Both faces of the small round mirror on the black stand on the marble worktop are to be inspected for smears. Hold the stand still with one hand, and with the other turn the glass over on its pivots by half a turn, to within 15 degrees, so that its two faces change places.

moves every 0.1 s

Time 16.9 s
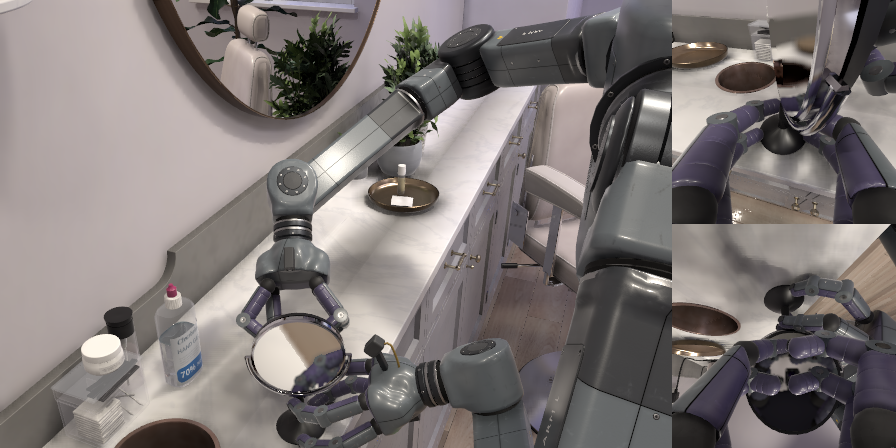C529 R484654433504570428600494500000t500500675i522514630m478513630r478487630e560574543 L488670426410540516518500598004t522511675i522488676m478462675r478537675e536616313

hold
hold
hold
R500498507 Lt500496498i500506497m500506499r500494499
R499494515e506493506 Lt500499500i500501500m500501500r500499500
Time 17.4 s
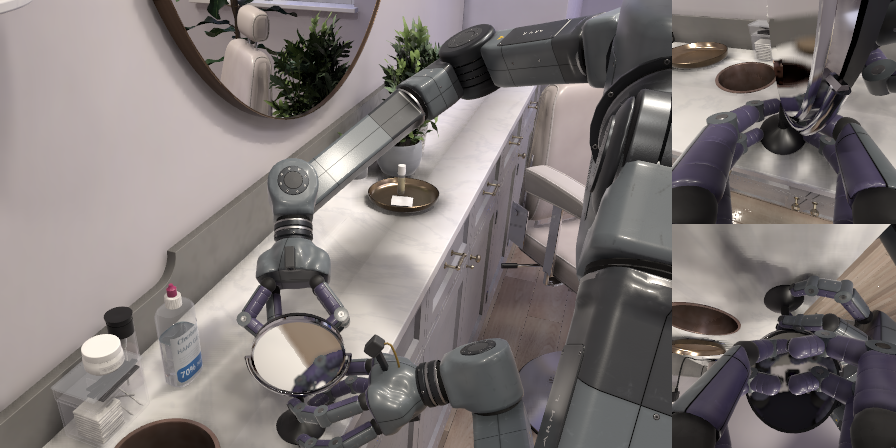C529 R484654435504570428600494499000t500500676i522514630m478513630r478487630e561574543 L488670426410539516518500598004t522511675i522488676m478462675r478537675e536616313

R499488522 Lt500501500i500499500m500498500r500502500
R499484527 Lt500503500i500497500m500497500r500503500
R499482528500500499500 Lt500504500i500496500m500496500r500504500
R499481528 Lt500513500i500488500m500492500r500508500
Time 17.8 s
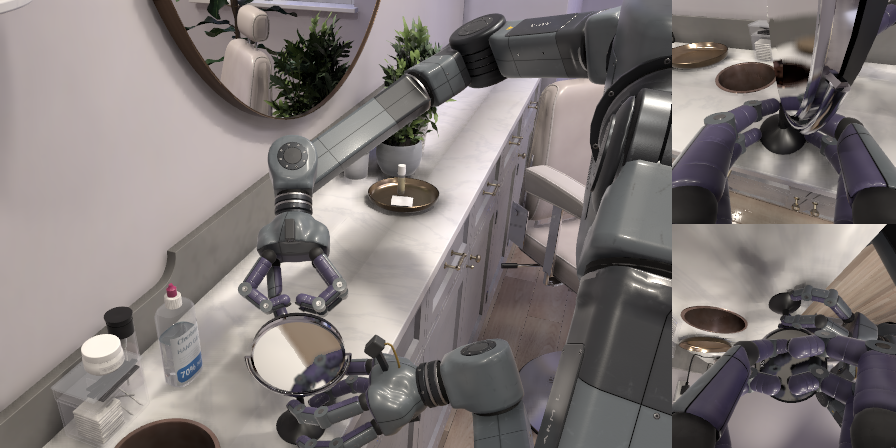C529 R483647446504570428600494499000t500500676i522514630m478513630r478487630e566570548 L488670426409539516517500598011t522514675i522484676m478459675r478540675e536616313

R499480528 L501500500t500524500i500477500m500482500r500517500
R499479527 L503499500t500524500i500476499m500483500r500516500
R499480524 L507499499i500483500m500491500r500509500
R499483521 L511498497m500501500r500500501
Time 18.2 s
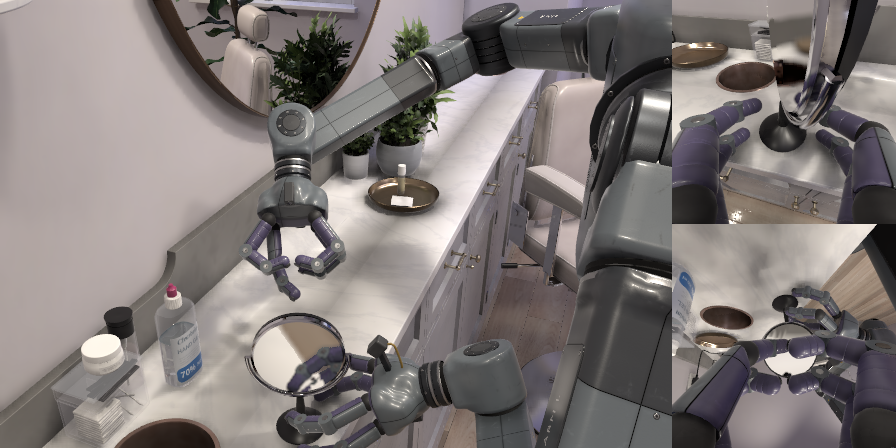C529 R482639457504570428600494499000t500500676i522514630m478513630r478487630e572566552 L489670426409539516517500598057t522539676i522463676m478443676r478555676e536616313

R500488517 L517498496t500502500m500505500r500496500
R500492512 L522498496m500507500r500494500
R499496506 L529496495m500507500r500493500
L536495493m500507500r500493500
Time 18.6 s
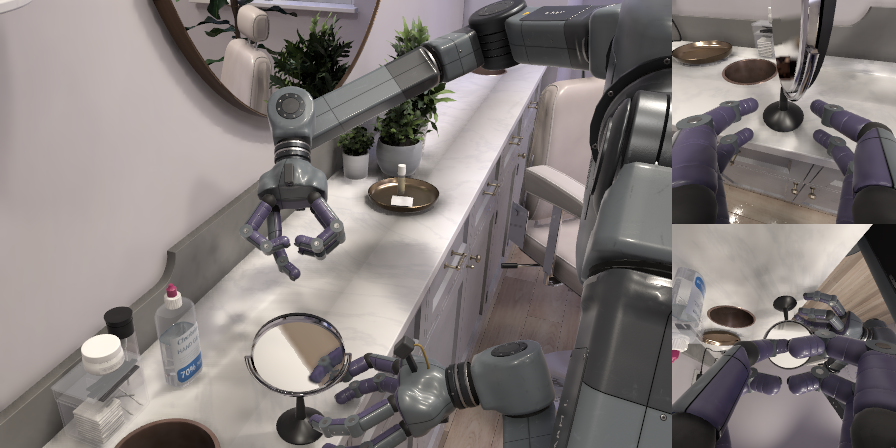C529 R482634463504570428600494499000t500500676i522514630m478513630r478487630e574564553 L499669424409539516518500598065t522542676i522458676m478449676r478550676e539617312

L538494492m500507500r500493500
L538493493m500506500r500495500
R501500500 L537490493
L534486494r500498500
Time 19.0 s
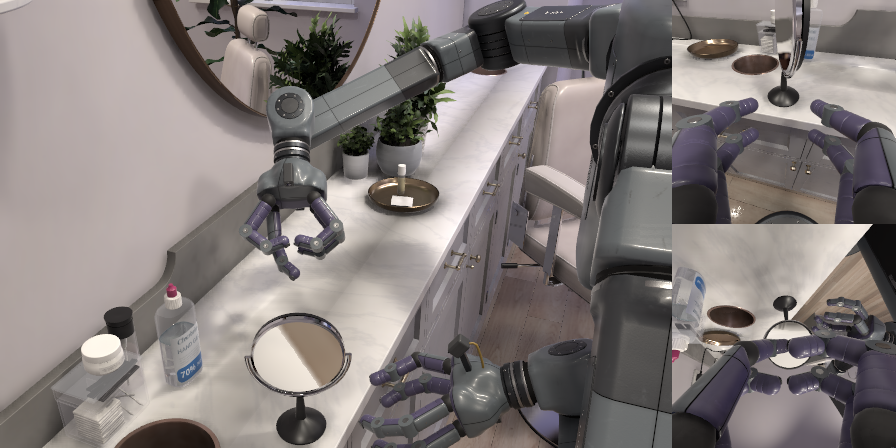C529 R482634463504570428600494499000t500500676i522514630m478513630r478487630e574564553 L517666420410539516518500598065t522542676i522458676m478456676r478544676e546618311

L525483496
L516484497
L507490498
L502497499
